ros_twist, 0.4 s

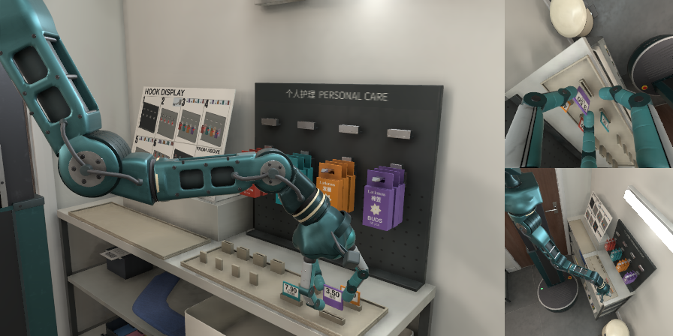R 445 341 65, 2 21 -98, -90 -42 -10, 42, tips 0 -30 153, 23 13 151, -27 16 153. Base. Camera 755 -255 427, -61 76 -21, 78 62 0

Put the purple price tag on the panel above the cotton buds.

twist: {linear: {x: 0.069, y: 0.073, z: 0.156}, angular: {x: -0.11, y: -0.04, z: -0.03}}
gripper: {position: 0.027}
thumb: {thumb_x: 0.000, thumb_y: 0.000, thumb_z: 0.000}
index: {index_x: 0.000, index_y: 0.000, index_z: 0.000}
middle: {middle_x: 0.000, middle_y: 0.000, middle_z: 0.000}
cmd_vel: {linear: {x: 0.000, y: 0.000}, angular: {z: 0.000}}
